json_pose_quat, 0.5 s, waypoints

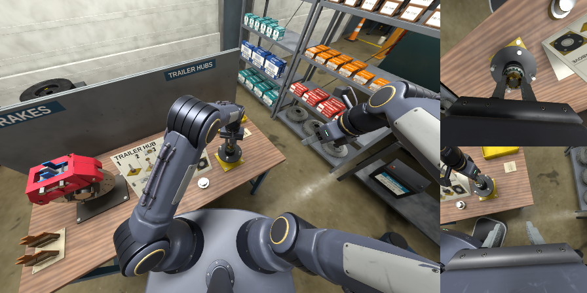R 350 -318 384, 33 14 -93, 38 -93 0, 54. L 499 -56 148, -1 1 -100, 15 99 0, 29. Base. Head 0 55. Camera 44 -2 778, 57 0 -82, 0 -100 0
{"right": {"position": [0.350, -0.318, 0.384], "rotation": [0.037, -0.965, -0.190, -0.178], "gripper": 0.054}, "left": {"position": [0.499, -0.056, 0.148], "rotation": [0.003, -0.076, -0.997, -0.002], "gripper": 0.029}, "base": [0.000, 0.000, 0.000], "head": [0.001, 0.958]}

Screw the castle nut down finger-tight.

{"right": {"rotation": [0.036, -0.965, -0.190, -0.178]}, "left": {"position": [0.499, -0.056, 0.147], "rotation": [0.003, -0.586, -0.810, -0.001], "gripper": 0.025}, "base": [0.000, 0.000, 0.001]}
